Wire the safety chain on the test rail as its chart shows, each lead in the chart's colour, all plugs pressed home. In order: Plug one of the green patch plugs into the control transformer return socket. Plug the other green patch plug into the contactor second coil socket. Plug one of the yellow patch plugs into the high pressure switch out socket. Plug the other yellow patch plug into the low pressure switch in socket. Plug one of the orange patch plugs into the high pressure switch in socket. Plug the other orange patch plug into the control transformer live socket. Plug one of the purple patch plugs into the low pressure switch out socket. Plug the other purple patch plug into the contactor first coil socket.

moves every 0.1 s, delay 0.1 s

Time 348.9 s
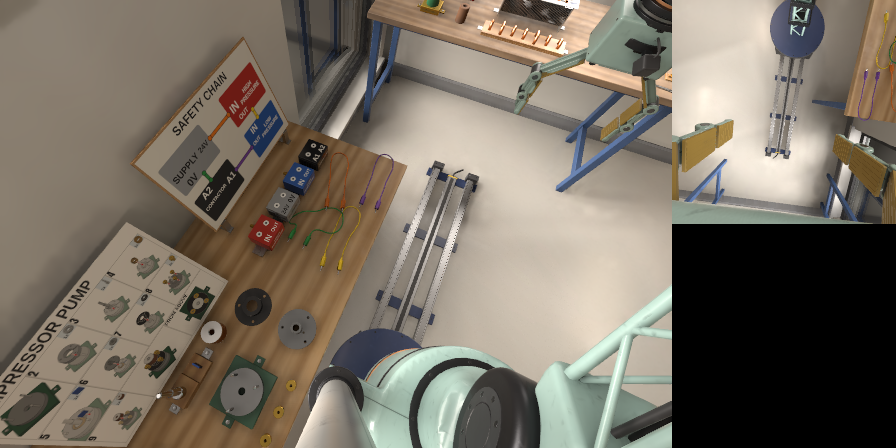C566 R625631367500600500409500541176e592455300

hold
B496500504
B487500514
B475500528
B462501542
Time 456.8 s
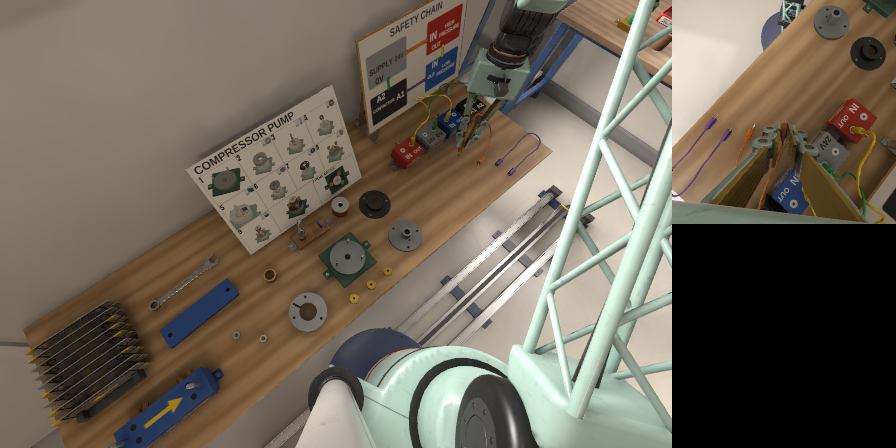C566 R596682397496598481404502529012e584499351

R480488485514489497500
R480490485514489497500
R480490485514488498500
R480491485514488499500
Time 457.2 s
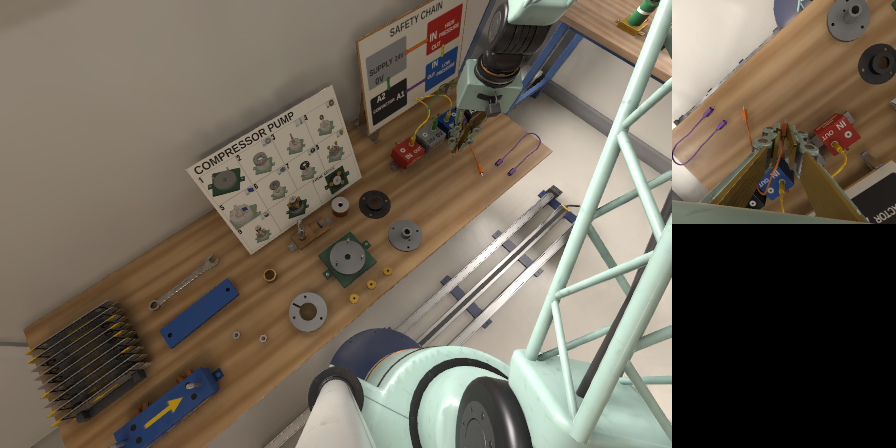C566 R587676389504600506401503511012e574482339

R482492486514488500500
R481494487514488500500
R479496488514488501500
R478497491515487502500
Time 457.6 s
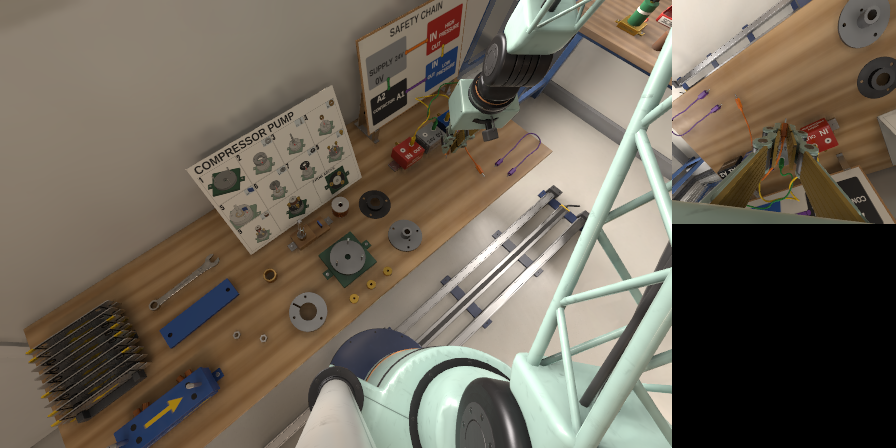C566 R578673383502596527400504494000e572477334

R481497493515487504500
R487499496510491504500
hold
R499501501
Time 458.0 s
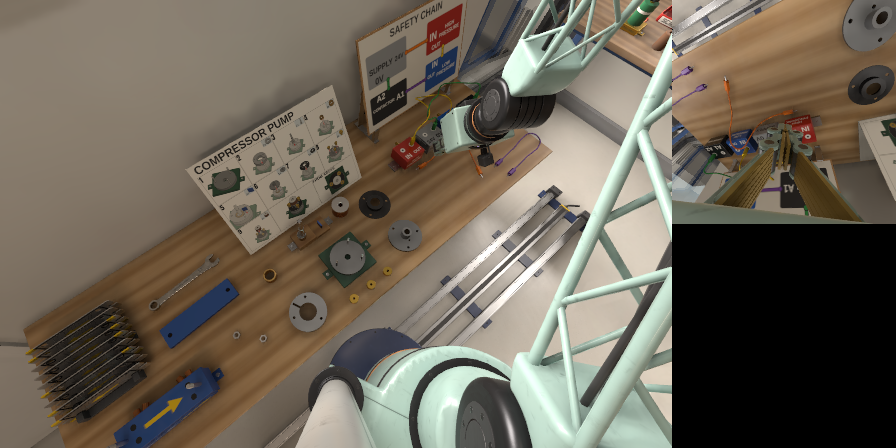C566 R572672381495590543402504481000e574478335

R501501501500500501500
hold
hold
R501503504496503499500
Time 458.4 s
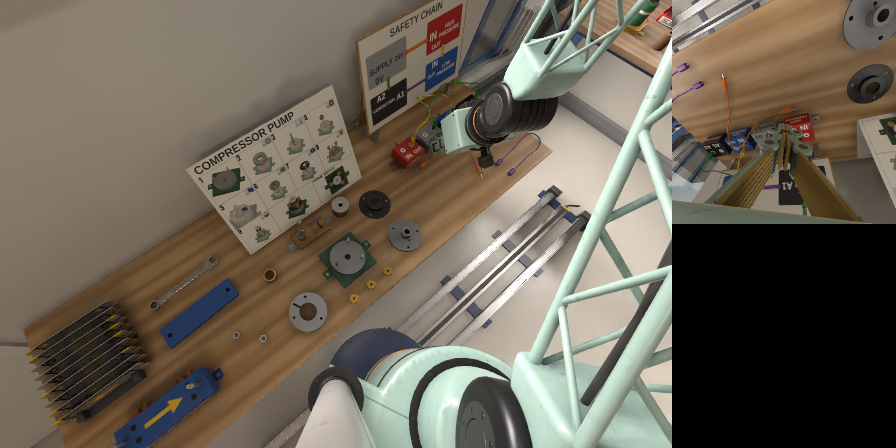C566 R572672381494590544402503480000e575478335

R502507507492507498500
R501508509489510498500
R501507508487512499500
R501505508486514500500
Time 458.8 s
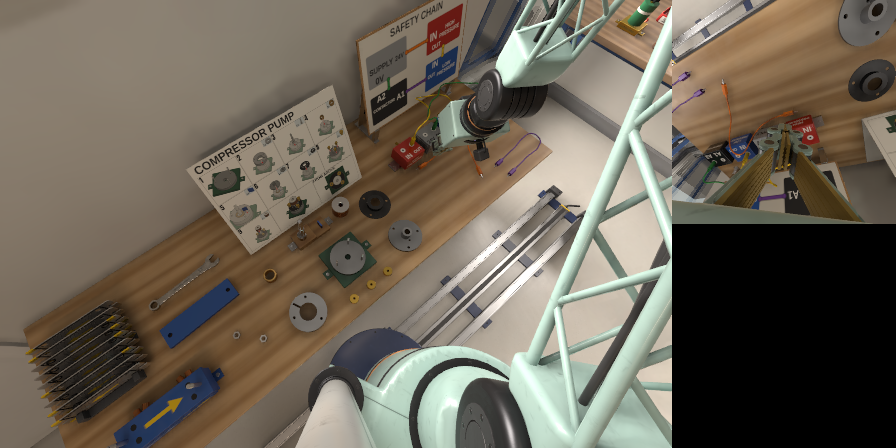C566 R572675384499594534401503490000e569478336

R501506507487515501500
R501506507488515502500
R502506507489514503500
R503505507489514505500
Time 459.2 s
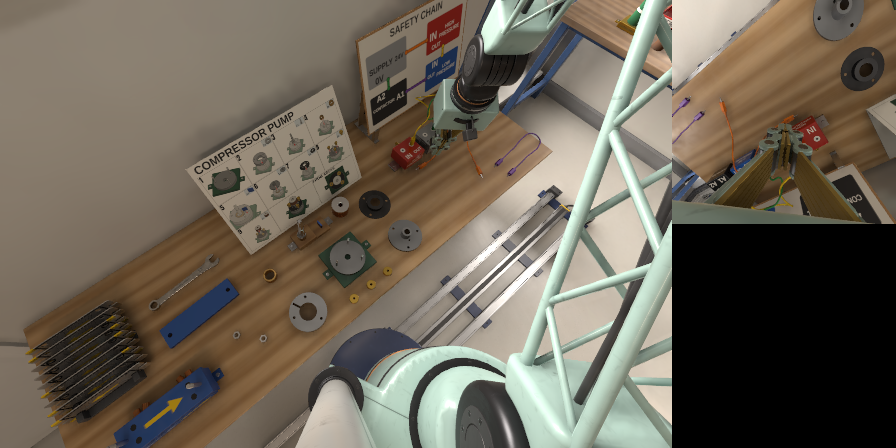C566 R573677387502599515401500512000e567481340

R503505505489515506510
R502506504490515506508
R503506504490514506510
R503505505491514507500
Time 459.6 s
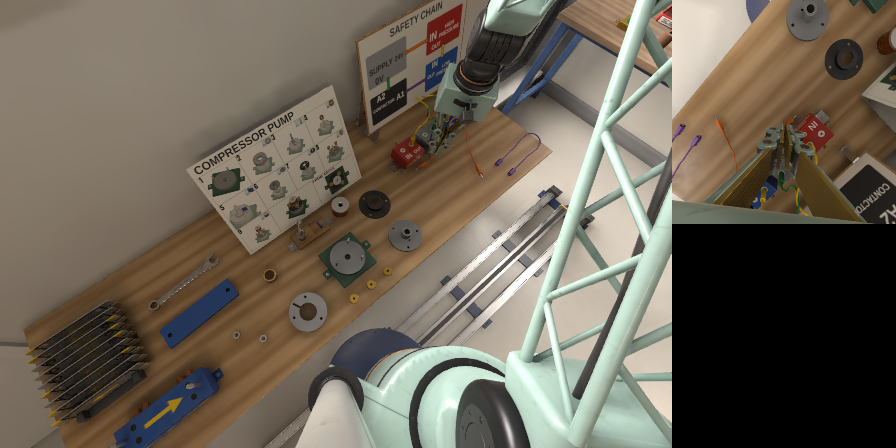C566 R574679389496600499406496533006e571487344

R503506504491514508506
R503506504491514509500
R503506503491514509500
R503506503491513510500
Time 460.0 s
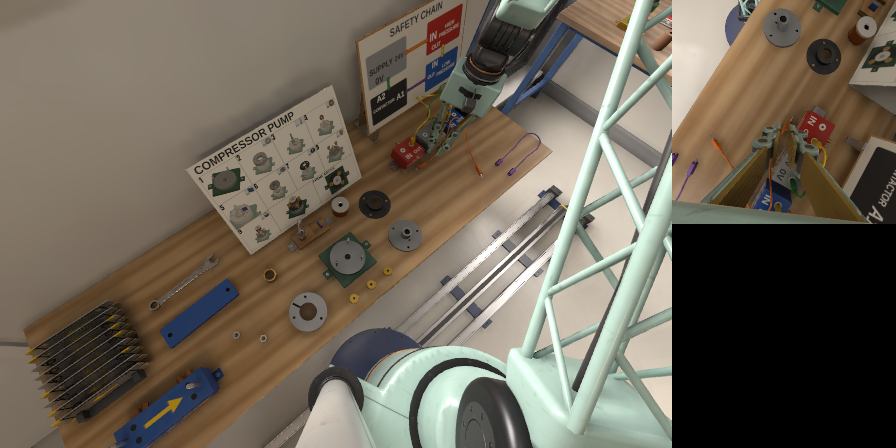C566 R575681390485598488414493550012e577493348

R503506502491513511505
R504506503491513511500
R503506502491513511500
R503506502492513511500
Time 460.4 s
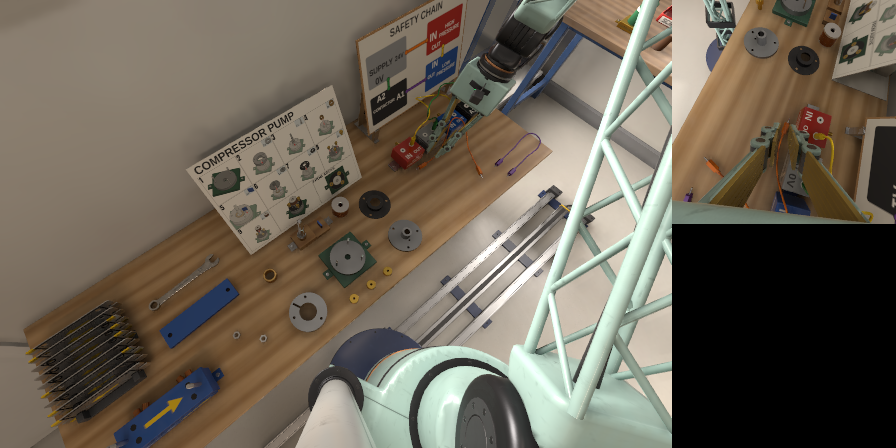C566 R576684391466592479428490569017e590505353

R503507502492513512500
R503507501492512513500
R503507501491512513503
R503506500491512513500
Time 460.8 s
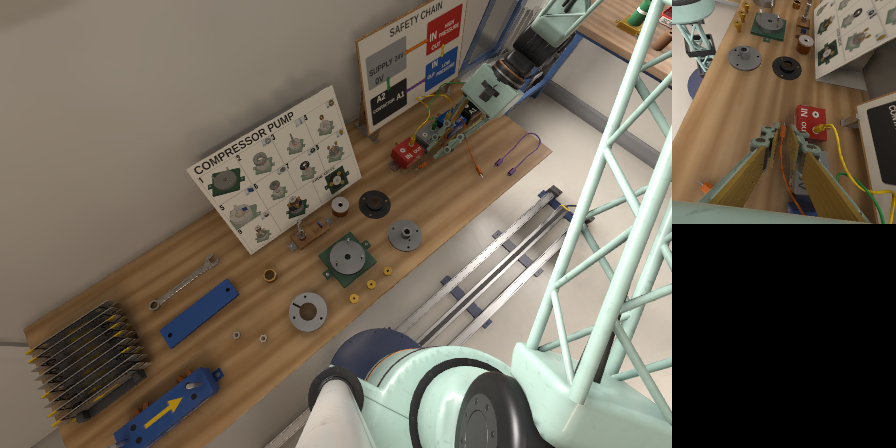C566 R577686392448582475444489582017e602518357

R503507500492511514500
R503507500492511514500
R503508500492510514500
R502508499494508511500
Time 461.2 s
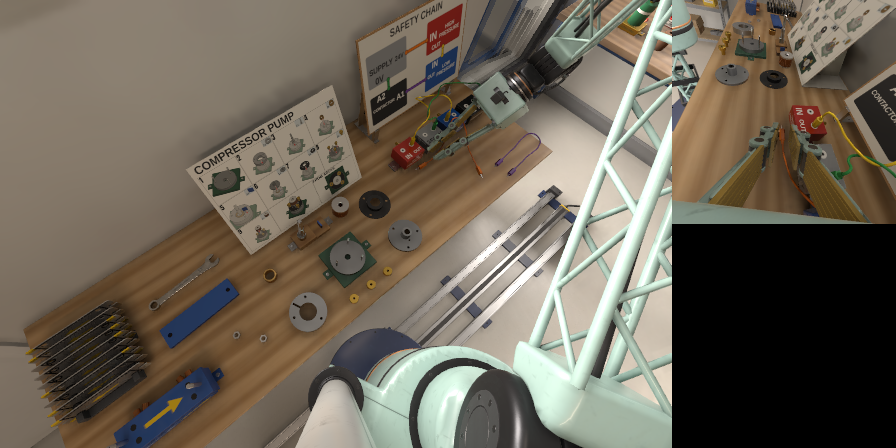C566 R578689392430567475459492591020e614532359

R501509499496505508500
R500508499498503504500
R500508500
R500505499
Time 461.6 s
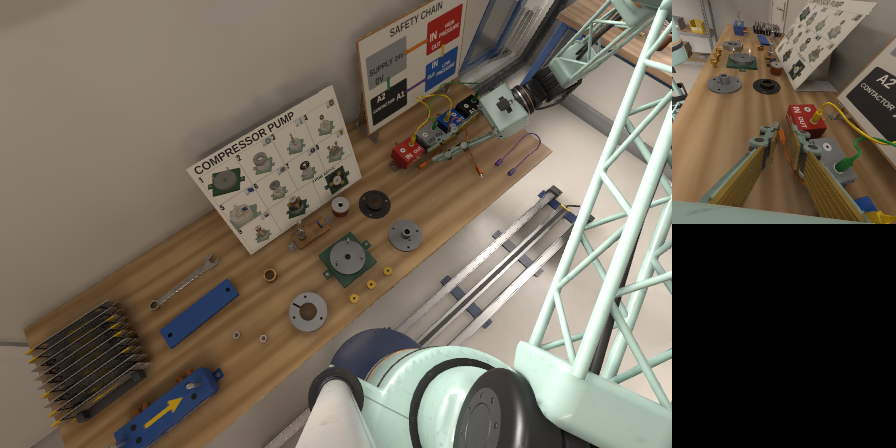C566 R579692392423559476466493594020e619540360

R500503500
hold
hold
hold
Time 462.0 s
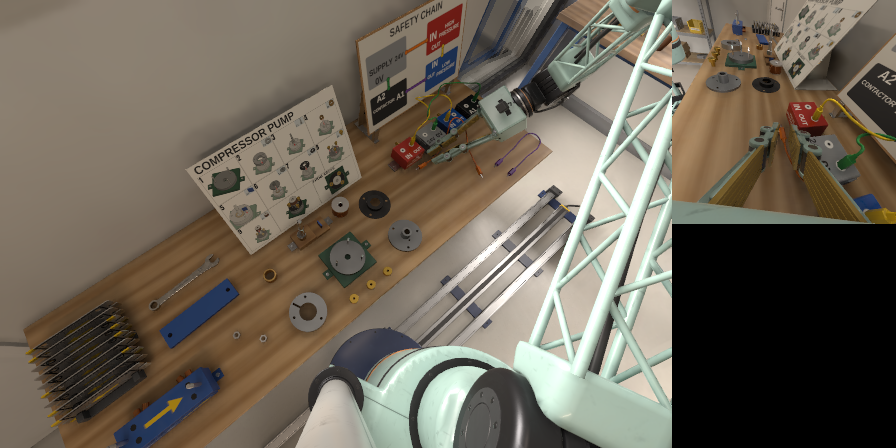C566 R579693392423559477466493594020e619541360

hold
hold
R499500499
hold
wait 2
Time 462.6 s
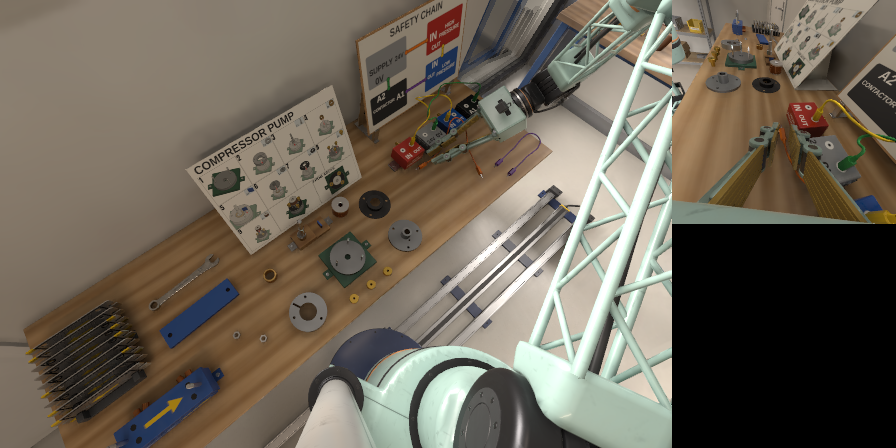C566 R579693392423559477466493594020e619540360

R500503501499501501494
R499505501498501502500
R499507501497502503500
R499506502498502503500
R499506502498502503500
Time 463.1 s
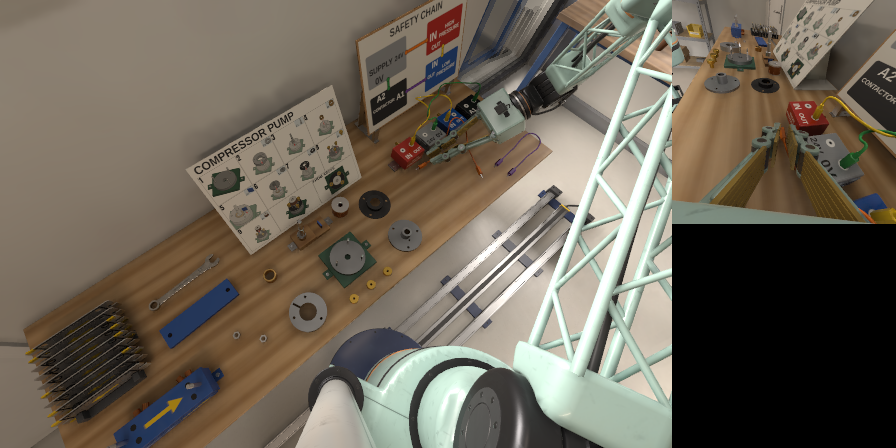C566 R578695392421557476468495594014e620544361

R499506501498502503500
R499505501499502503500
R500504501
R499505501499501501500
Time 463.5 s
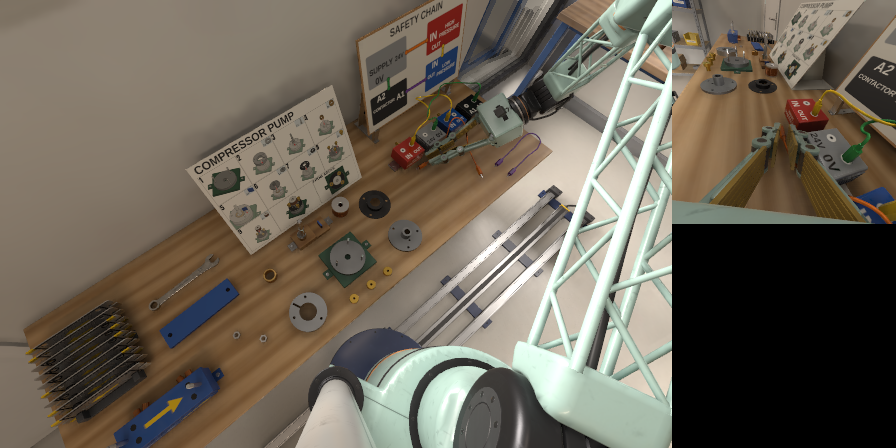C566 R578698393418552477471496595014e622550362

R499505500
R500504500499501501500
R500503501
R500503501
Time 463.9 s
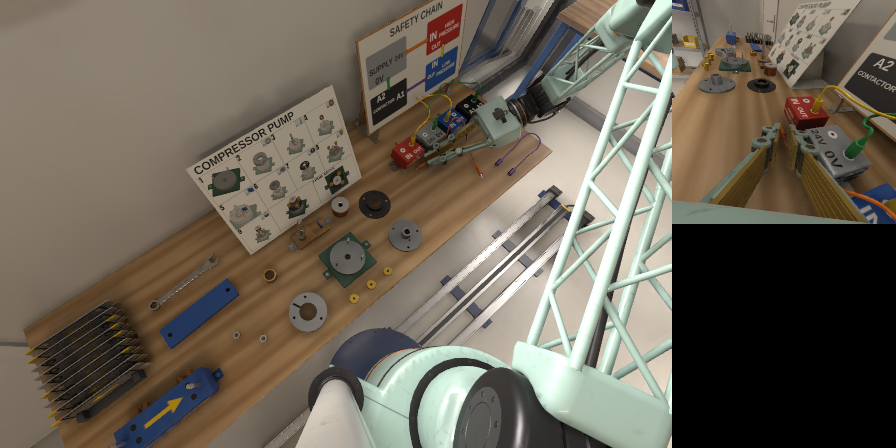C566 R578699393417551477471497596014e623552362

hold
R500502500
R500502500
R499502500
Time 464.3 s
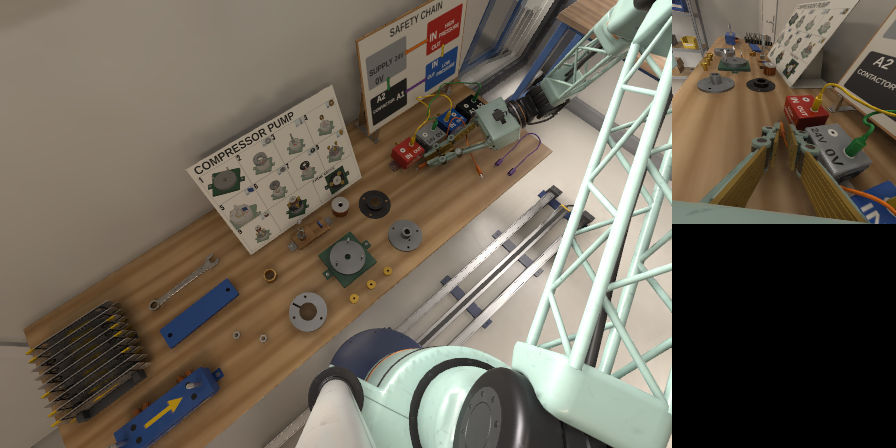C566 R578701393417551477472497596014e623554362

R499501500500500500485
R500501500
hold
hold
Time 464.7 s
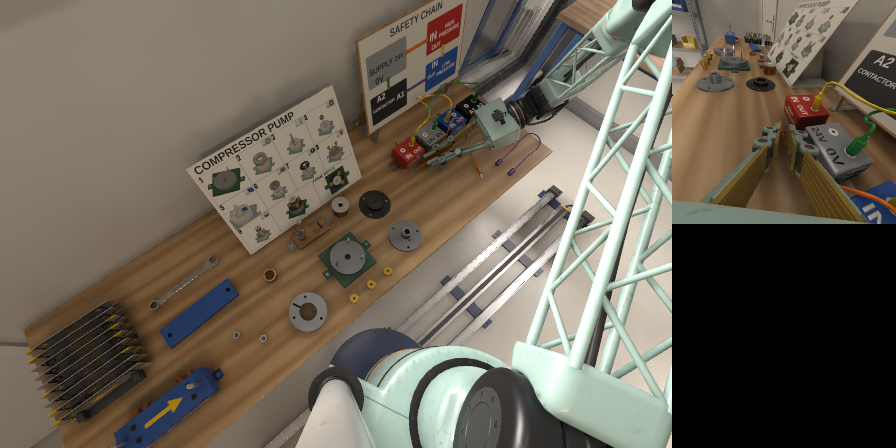C566 R578701393417551477472497596004e623554362

hold
hold
hold
hold
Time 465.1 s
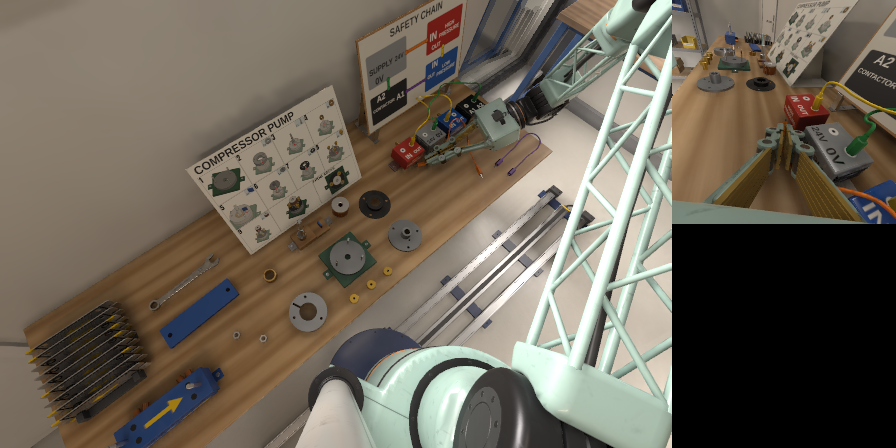C566 R578701393417551477472497596002e623554362

R506499492
R512498485
R513499484
R509501489500500500521
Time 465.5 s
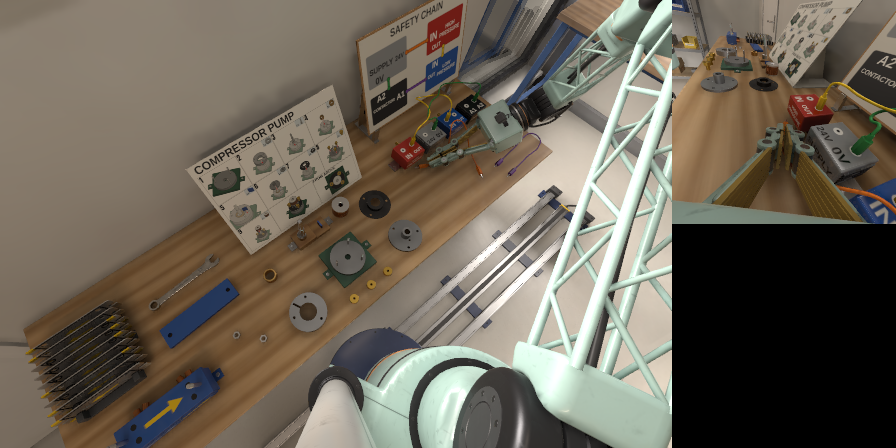C566 R581701390417551478472496596002e627552360

hold
hold
R500500500
R500501499
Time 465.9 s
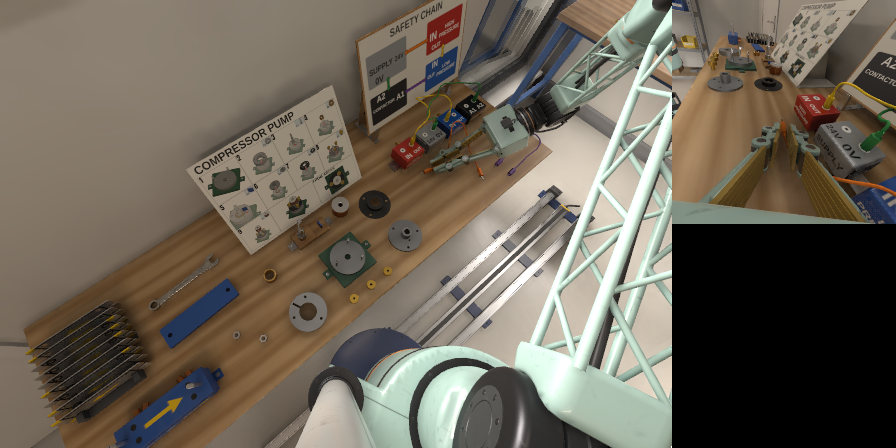C566 R583701388417551478472496596026e627552360

hold
R500500500500498500500
R500497500500495498500
R499494500500491496500
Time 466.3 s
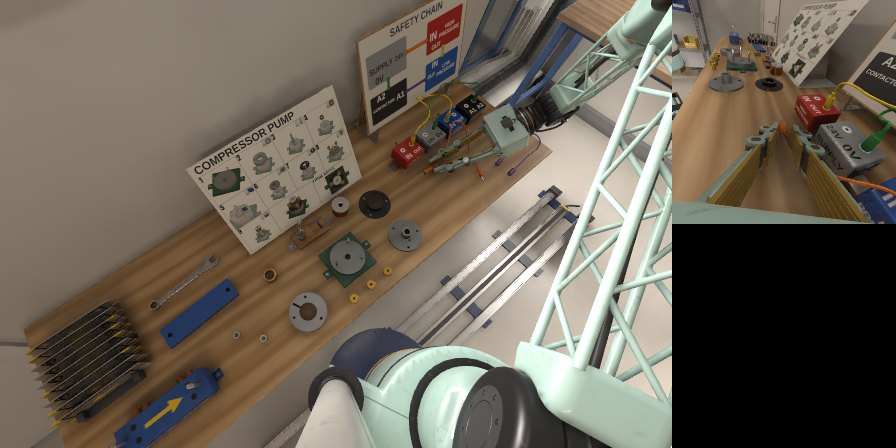C566 R583701387417551476471496595027e626552360

R498491500501488494500
R498491500501486494507
R497492499501486494500
R495493499501486494500
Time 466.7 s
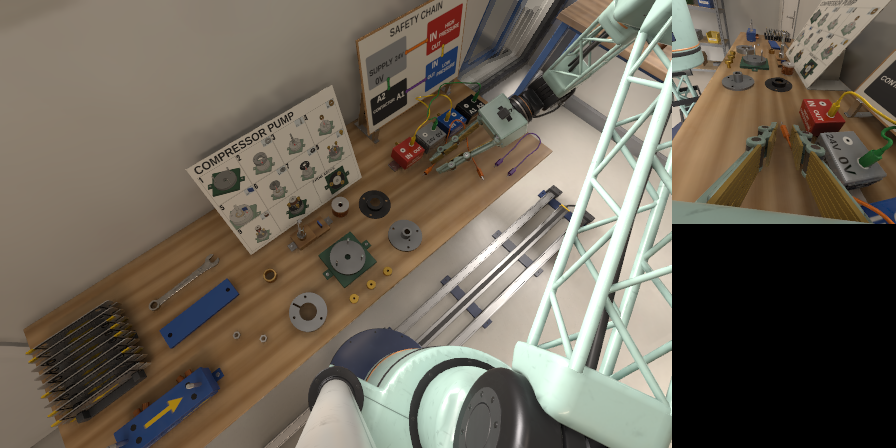C566 R582697387426557464455498589027e617547363

R493493499501489495500
R492493499500493497500
R493495499
R495497500
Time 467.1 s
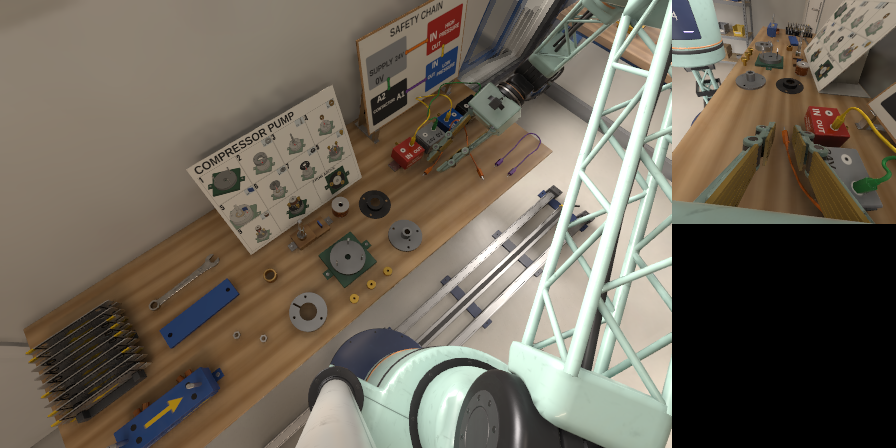C566 R580695387435562456444500583034e611543365

R497498500
hold
R500500500
hold
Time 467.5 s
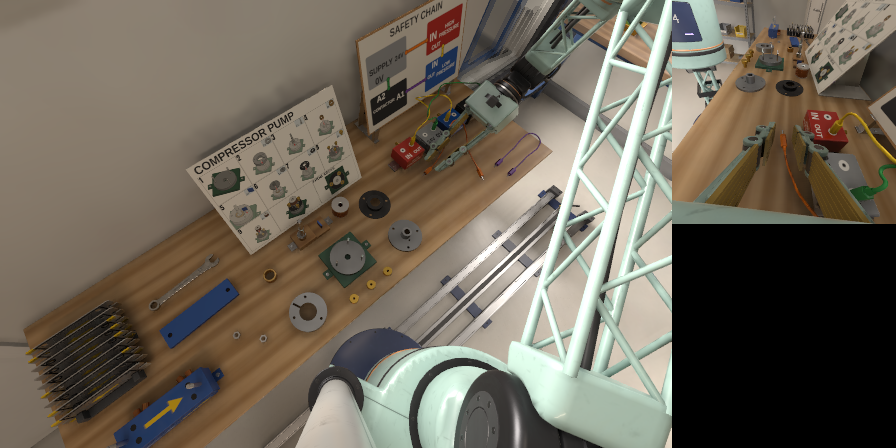C566 R578693387435562455443500582034e609542365

hold
hold
R499500501500498500493
R498500502500496500500
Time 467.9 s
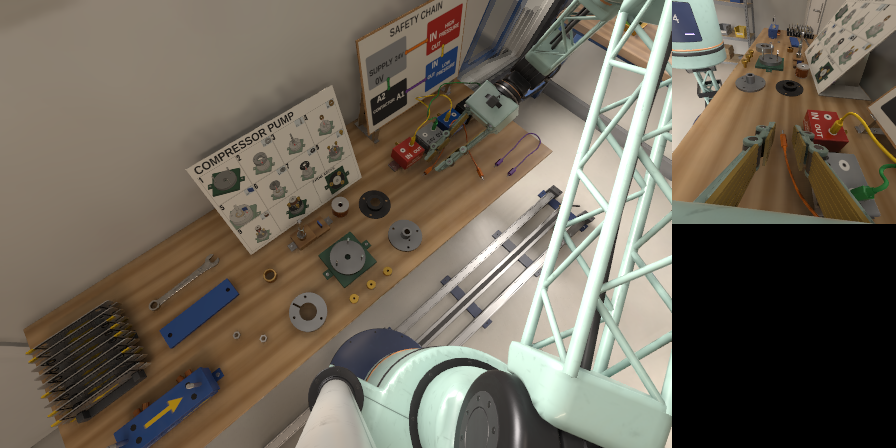C566 R578694387435561455443500582034e609543365

R498500503
R499500501500498500500
R499500500
R499500500500499500500
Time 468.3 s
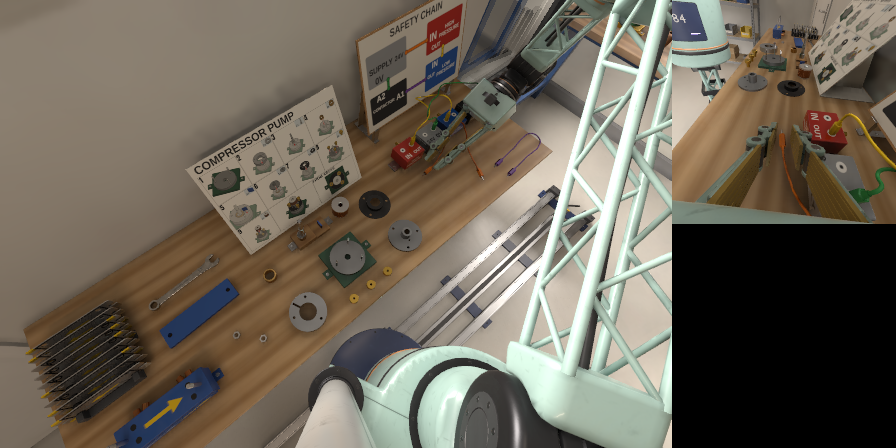C566 R578694388437561452440500580027e607544366

hold
hold
R499508500500500500497
R499515500500499500500
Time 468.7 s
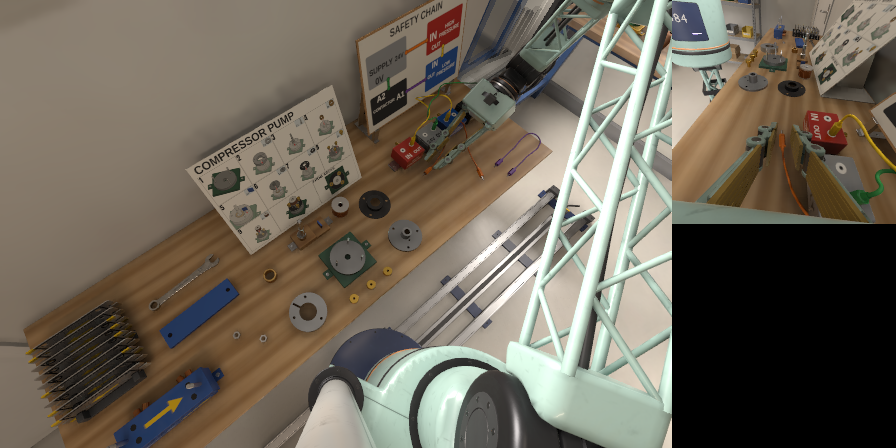C566 R577694388437562452439500579027e607544366

R499517500
R500512501
R500507500
R500504500
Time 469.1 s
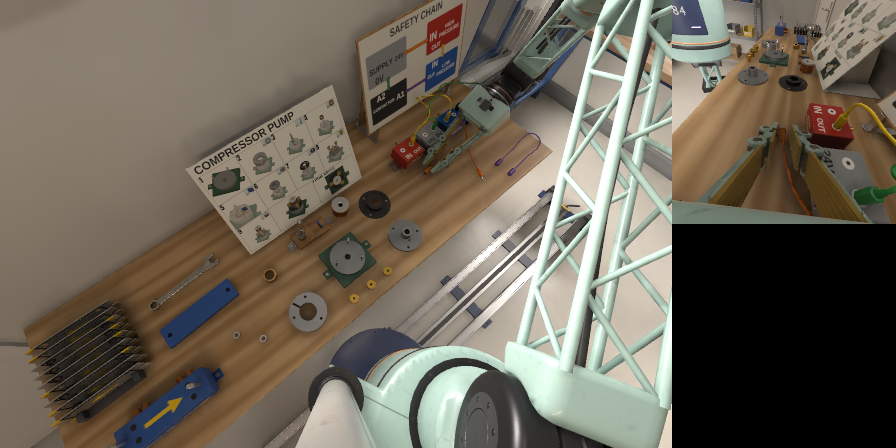C566 R577700388438561451438500579024e607550368

hold
hold
R500500500500500500476
hold
hold
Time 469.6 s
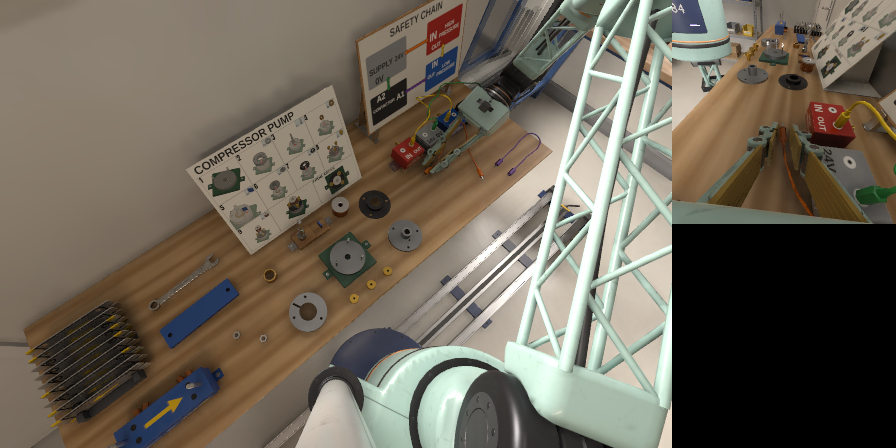C566 R577700388438561451438500579019e607550368

hold
hold
hold
hold
hold
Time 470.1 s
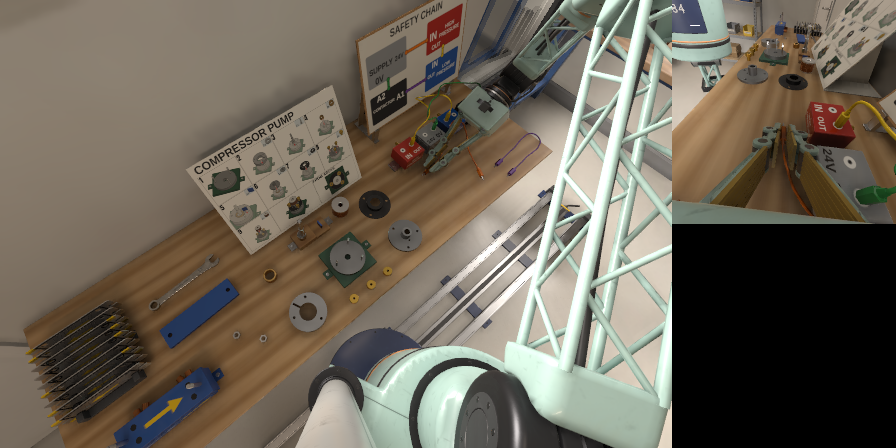C566 R577700388438561451438500579012e607550368

R499489500502499498500
R498478499504498496500
R496474499508495492500
R494477500511492489500
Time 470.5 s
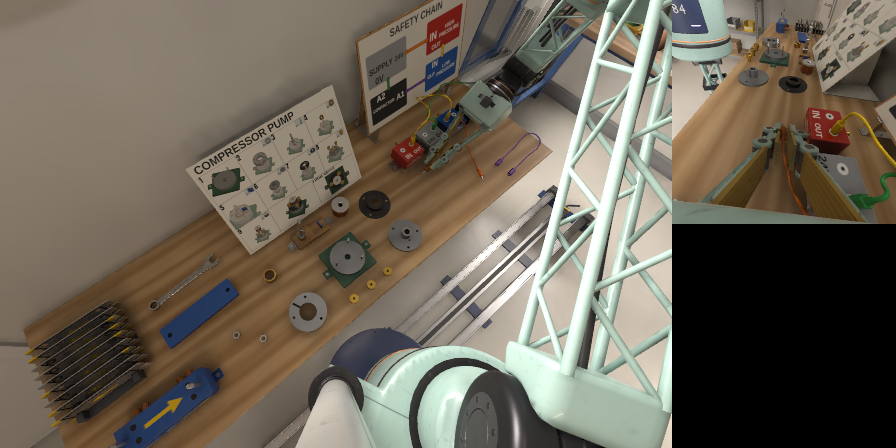C566 R576694388442567454436498577012e603538366

R492480500512490487500
R491481500513490487500
R490483499513490487500
R490483499513489488500
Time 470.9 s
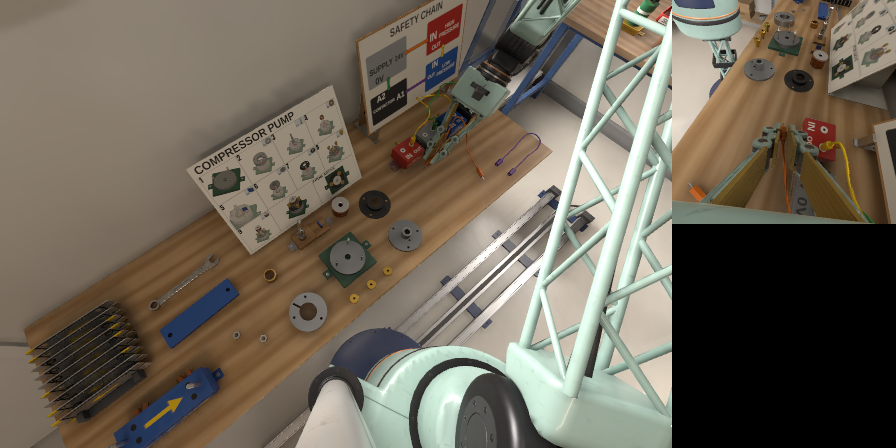C566 R573687387459582461428497569012e593520361

R489484499513488489500
R489485499513488490500
R490487499513488491500
R489487499513488491500
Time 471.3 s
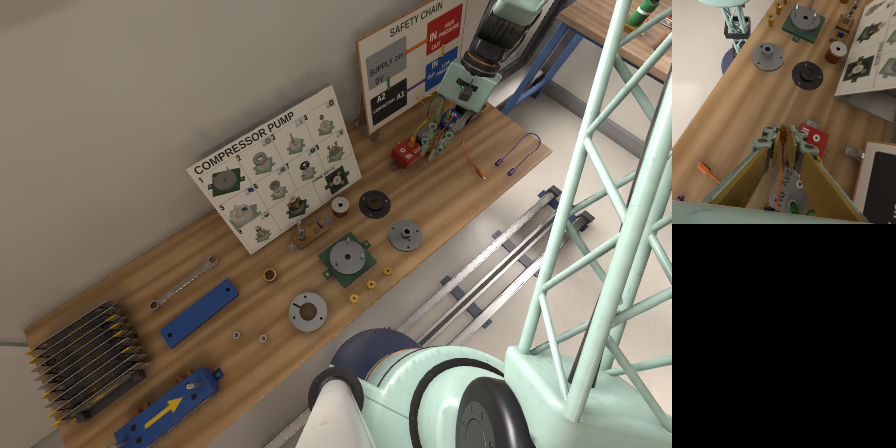C566 R568680387480595475415496553012e575497351

R489488499513487492500
R489489499513487492500
R489491499513487493500
R489492500513487494500
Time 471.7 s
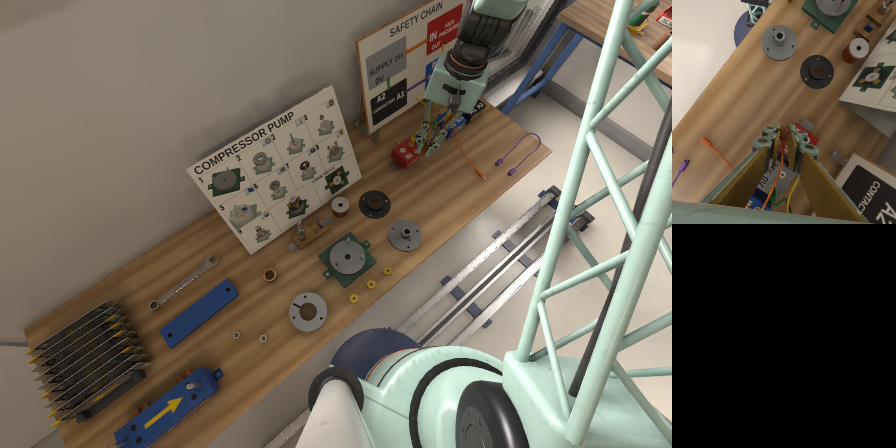C566 R564676386492599489407497538012e566487345

R490493500513486495500
R490493500513486495500
R491494500513486496500
R491496500513486497500
